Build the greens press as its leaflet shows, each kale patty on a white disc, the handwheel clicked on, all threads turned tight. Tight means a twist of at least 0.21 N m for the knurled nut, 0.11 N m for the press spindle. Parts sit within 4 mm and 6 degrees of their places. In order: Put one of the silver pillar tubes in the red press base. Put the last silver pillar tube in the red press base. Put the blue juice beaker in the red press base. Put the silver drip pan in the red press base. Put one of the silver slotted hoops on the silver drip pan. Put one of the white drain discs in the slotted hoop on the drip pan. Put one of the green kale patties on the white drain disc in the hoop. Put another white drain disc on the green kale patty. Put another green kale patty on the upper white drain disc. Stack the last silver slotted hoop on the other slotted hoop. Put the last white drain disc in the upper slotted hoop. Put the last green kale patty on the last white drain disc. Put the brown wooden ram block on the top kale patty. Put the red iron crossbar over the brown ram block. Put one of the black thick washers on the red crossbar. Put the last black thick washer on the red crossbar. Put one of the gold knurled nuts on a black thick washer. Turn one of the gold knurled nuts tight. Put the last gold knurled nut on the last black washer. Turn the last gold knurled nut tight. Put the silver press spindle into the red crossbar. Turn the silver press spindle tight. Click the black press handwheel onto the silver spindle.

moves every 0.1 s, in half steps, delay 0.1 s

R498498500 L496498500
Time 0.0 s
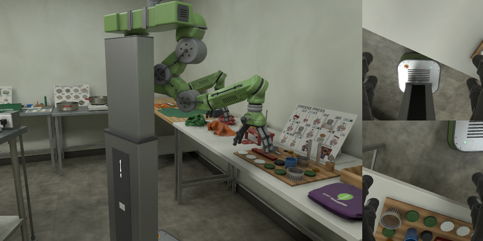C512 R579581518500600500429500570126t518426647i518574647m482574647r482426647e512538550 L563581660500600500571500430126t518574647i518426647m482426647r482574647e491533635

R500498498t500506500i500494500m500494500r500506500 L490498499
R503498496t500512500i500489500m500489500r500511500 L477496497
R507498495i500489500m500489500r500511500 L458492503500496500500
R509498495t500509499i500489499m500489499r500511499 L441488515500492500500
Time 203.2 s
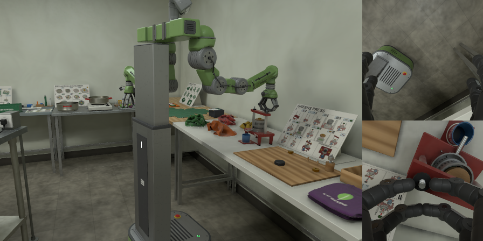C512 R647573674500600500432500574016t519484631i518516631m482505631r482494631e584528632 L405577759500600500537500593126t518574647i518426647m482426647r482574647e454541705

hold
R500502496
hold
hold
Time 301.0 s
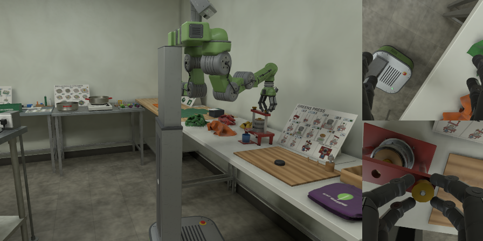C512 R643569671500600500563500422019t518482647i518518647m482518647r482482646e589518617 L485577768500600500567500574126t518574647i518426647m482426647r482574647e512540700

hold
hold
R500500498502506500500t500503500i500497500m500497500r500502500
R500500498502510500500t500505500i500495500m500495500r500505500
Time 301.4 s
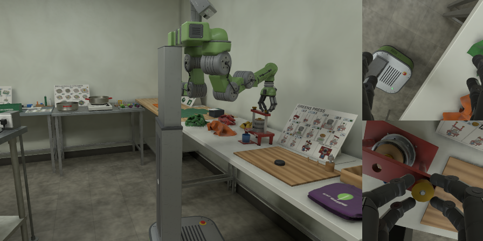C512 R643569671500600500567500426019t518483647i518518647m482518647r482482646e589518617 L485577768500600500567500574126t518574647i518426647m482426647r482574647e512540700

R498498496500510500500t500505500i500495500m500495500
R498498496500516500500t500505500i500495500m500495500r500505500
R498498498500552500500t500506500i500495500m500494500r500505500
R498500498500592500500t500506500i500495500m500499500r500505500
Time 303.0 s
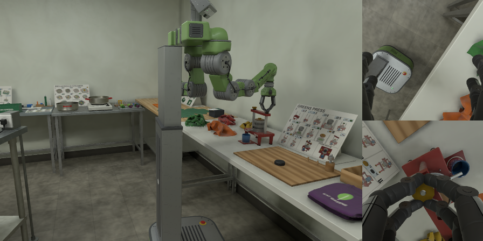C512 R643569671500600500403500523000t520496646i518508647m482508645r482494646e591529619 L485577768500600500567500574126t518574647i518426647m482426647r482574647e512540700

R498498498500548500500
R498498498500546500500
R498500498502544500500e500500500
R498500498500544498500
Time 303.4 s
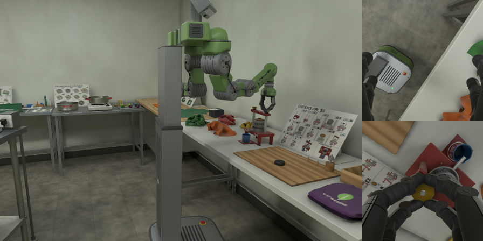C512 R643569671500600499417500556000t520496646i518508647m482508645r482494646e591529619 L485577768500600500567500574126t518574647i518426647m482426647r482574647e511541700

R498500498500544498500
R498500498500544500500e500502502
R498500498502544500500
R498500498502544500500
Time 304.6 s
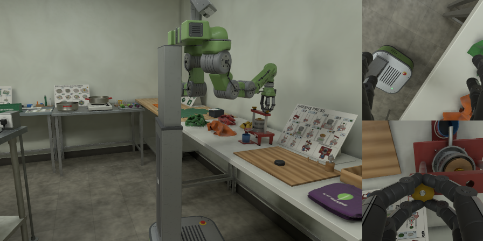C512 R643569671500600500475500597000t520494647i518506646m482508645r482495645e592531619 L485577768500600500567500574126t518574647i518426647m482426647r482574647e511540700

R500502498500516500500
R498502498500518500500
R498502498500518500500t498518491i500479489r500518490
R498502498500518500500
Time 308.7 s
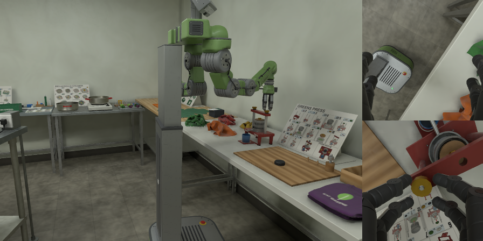C512 R643565671500600499519501598026t518479647i518521647m482521646r482479647e592528620 L485577768500600500567500574126t518574647i518426647m482426647r482574647e511541700

R519484439500482500500
R529508420500476500500
R536526399500470502500
R541532386500466502500
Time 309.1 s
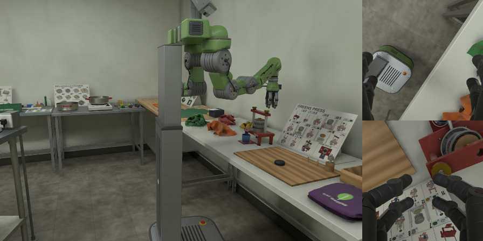C512 R647561661500600499507501600026t518479647i518521647m482521646r482479647e593525613 L484577768500600500567500574126t518574647i518426647m482426647r482574647e511541700

R544536380500464500500
R544536380500464500500
R544536380500466500500
R544534380500466500500
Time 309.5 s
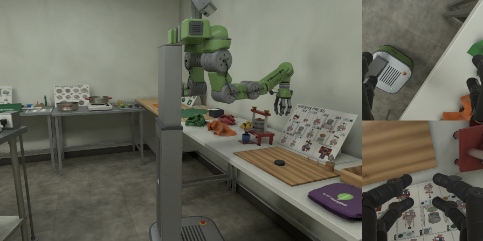C512 R657569637500600500482500598026t518479647i518521647m482521646r482479647e594531600 L485577768500600500567500574126t518574647i518426647m482426647r482574647e511541700

R544536378500466500500
R544536378498466500500
R544536378498466500500
R544536378500464498500
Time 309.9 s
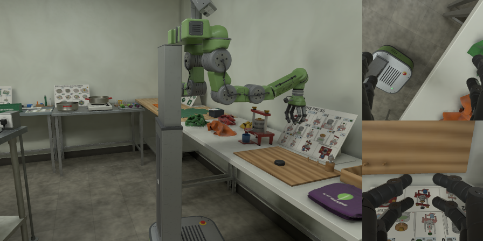C512 R666576613499600500459500591026t518479647i518521647m482521646r482479647e596534589 L485577768500600500567500574126t518574647i518426647m482426647r482574647e511541700

R544536378500464498500
R544534380500464498500
R544534380500464500500
R544536380500464500500
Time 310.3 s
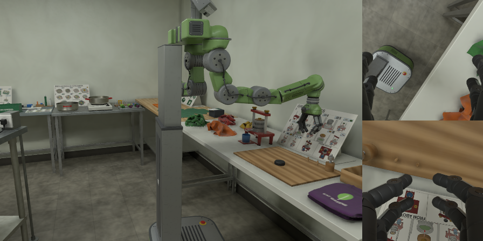C512 R676584588499600500437499578026t518479647i518521647m482521646r482479647e601535579 L485577768500600500567500574126t518574647i518426647m482426647r482574647e511541700

R541534388500466498500
R536530399500468498500
R529530420500474498500
R521534443500482498500
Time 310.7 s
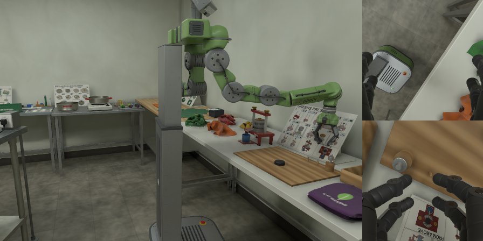C512 R685591565498600501420498560026t518479647i518521647m482521646r482479647e609533568 L485577768500600500567500574126t518574647i518426647m482426647r482574647e511541700

R512532466498490498500
R504524483498494498500
R499512494
hold
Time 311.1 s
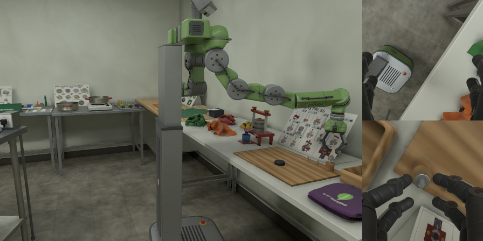C512 R688598557499600500414499552026t518479647i518521647m482521646r482479647e612532565 L485577767500600500567500574126t518574647i518426647m482426647r482574647e511541700

hold
hold
hold
R500500500
R498500502
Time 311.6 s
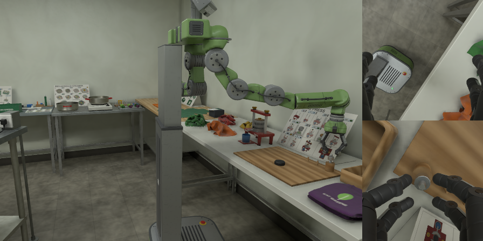C512 R688598556499600500414499552026t518479647i518521647m482521646r482479647e612532564 L485577767500600500567500574126t518574647i518426647m482426647r482574647e511541700

hold
R498498500
hold
hold
R498526498t500505500i500494500m500495500r500506500
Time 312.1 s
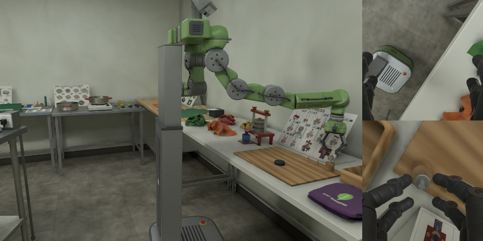C512 R688598557499600500414499552026t518479647i518521647m482521646r482479647e612532565 L485577768500600500567500574126t518574647i518426647m482426647r482574647e511541700

R500550496502500498500
R498548496t500505500
R500526498t500505500i500494500m500495500r500506500
Rt500505500i500494500m500495500r500506500
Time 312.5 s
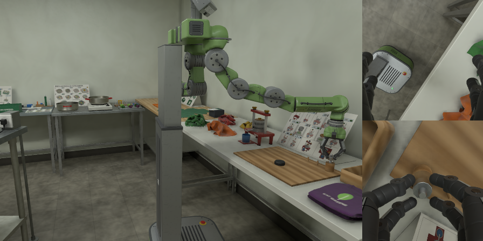C512 R689606557500600500414499552017t518484647i518516647m482517646r482484647e612535564 L485577768500600500567500574126t518574647i518426647m482426647r482574647e511541700

Rt500505500i500494500r500506500
Rt500505500i500494500m500495500r500506500
Rt500505500i500494500m500495500r500506500
R498500498t500505500i500494499m500495500r500506499
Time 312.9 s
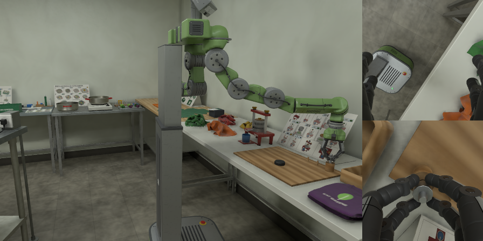C512 R689607557500600500414500552005t518489647i518511647m482512646r482490647e612535564 L485577768500600500567500574126t518574647i518426647m482426647r482574647e511541700

Rt500501500i500496499m500499500r500503499
Rt500505497i500491495m500493496r500509495
Rt500510495i500484492m500486493r500516492
Rt500513493i500479489m500481490r500521489
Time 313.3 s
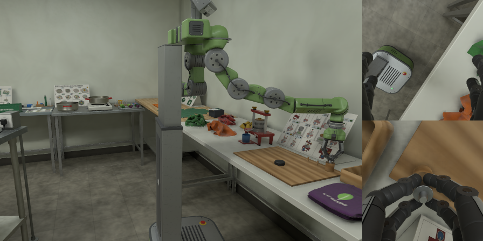C512 R689607557500600500414500552000t518492647i518508647m482510647r482493647e612535564 L485577768500600500567500574126t518574647i518426647m482426647r482574647e511541700

Rt500509496i500485493m500487494r500514493
Rm500488495r500513494
hold
hold
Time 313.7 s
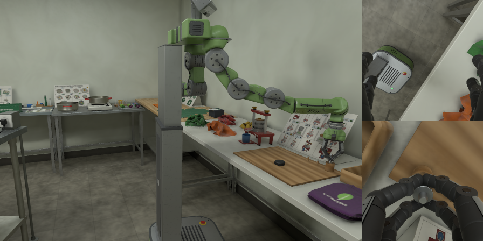C512 R689607557500600500414500552000t519494646i518506646m482507645r482495646e612535564 L485577767500600500567500574126t518574647i518426647m482426647r482574647e511541700

R498496498
hold
hold
hold
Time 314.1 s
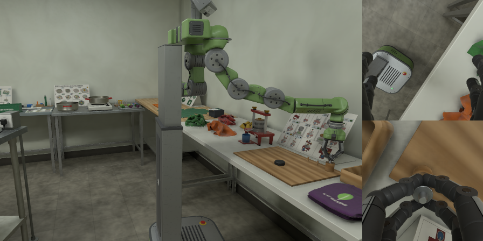C512 R689607557500600500414500552000t519494646i518506646m482507645r482495646e612535564 L485577767500600500567500574126t518574647i518426647m482426647r482574647e511541700

R498486498
R498472498
R498450500
R496432502500498500500
R492420515500490500500t499509496i500484493m500487494r500515493
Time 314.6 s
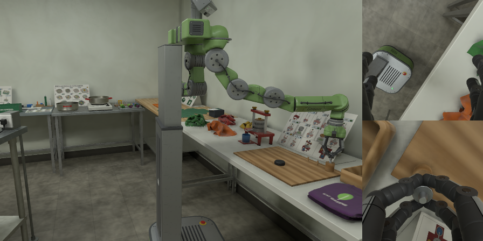C512 R689602557500600500414500552000t519494646i518506646m482507645r482495646e612534564 L485577767500600500567500574126t518574647i518426647m482426647r482574647e511541700

R486422532500478500500t499510495i500482491m500485493r500517491
R476434563500458502500t499512494i500480490m500483491r500519490
R465448591500440502500
R457456610500426502500
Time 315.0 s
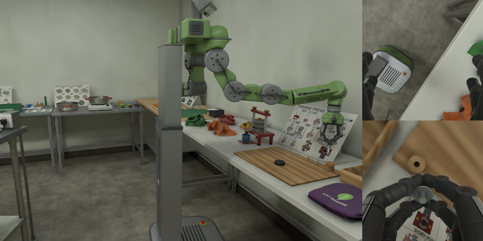C512 R686587563501600500407500538000t519494646i518506646m482507645r482495646e609531568 L485577767500600500567500574126t518574647i518426647m482426647r482574647e511541700

R454456618500420502500
R452456621500418502500
R452456621500416500500
R452456619500416500500
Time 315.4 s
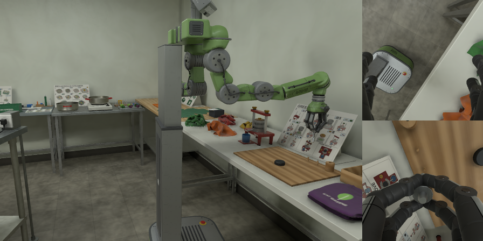C512 R677578587500600500401500484000t519494646i518506646m482507645r482495646e601529578 L485577768500600500567500574126t518574647i518426647m482426647r482574647e511541700

R454454618500416502500
R452456621500416502500
R454456618502416502500
R454456618502416502500e488474552
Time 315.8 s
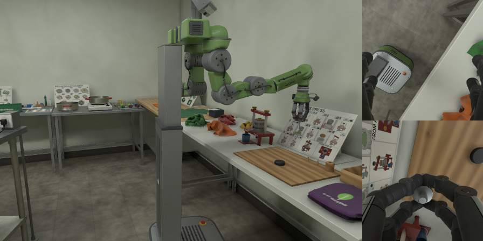C512 R667569611500600499427500432000t519494646i518506646m482507645r482495646e596523588 L485577768500600500567500574126t518574647i518426647m482426647r482574647e511541700

R454454616500416502500e493476555
R454456616500416500500e495476557 Le500502500
R454454616502418500500e495476559
R454456616502418502500e497472561 Le500504502
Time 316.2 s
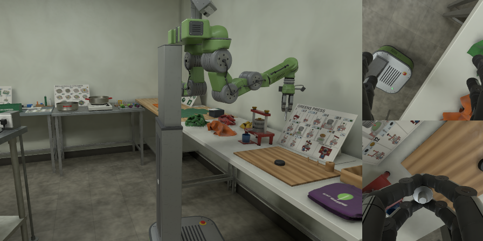C512 R658560636500600499479499402000t519494646i518506646m482506645r482495646e593517600 L485577768500600500567500574126t518574647i518426647m482426647r482574647e511541700

R454454616502418502500e498468565
R454460618502418500500e498466569
R454468616502420500500e497474571
R455486610502424500500e496478567
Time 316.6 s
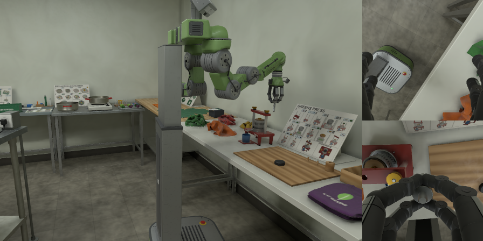C512 R649552661500600499536499407000t519494646i518506646m482506645r482495646e592511613 L485577768500600500567500574126t518574647i518426647m482426647r482574647e511541700

R460502598502432500500
R467516579502444500500
R475520559502458500500
R485518538502472500500
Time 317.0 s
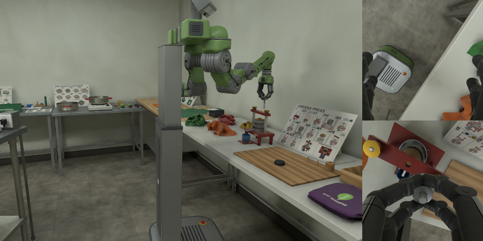C512 R640551682500600499576499435000t519494646i518506646m482506645r482495646e591506626 L485577768500600500567500574126t518574647i518426647m482426647r482574647e511541700

R489512524502484500500
R493506509502492500500
hold
hold
